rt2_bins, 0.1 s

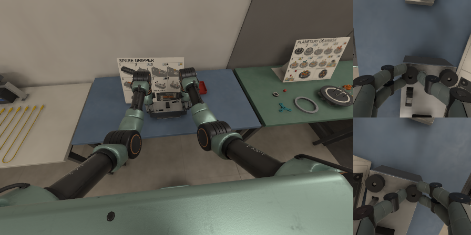R 615 -107 895, 0 0 -100, -94 -33 0, 15, tips 0 -17 145, 12 15 146, -12 17 146. L 614 103 894, 0 0 -100, 100 4 0, 14, tips 0 16 145, 12 -16 146, -12 -16 146. Base. Camera 127 -8 1529, 54 -5 -84, -10 -100 0

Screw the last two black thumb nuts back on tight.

0 128 128 129 128 128 137 254 128 123 130 128 132 129 128 133 130 128 128 129 128 128 137 255 128 136 132 128 121 131 128 122 131 128 128 128
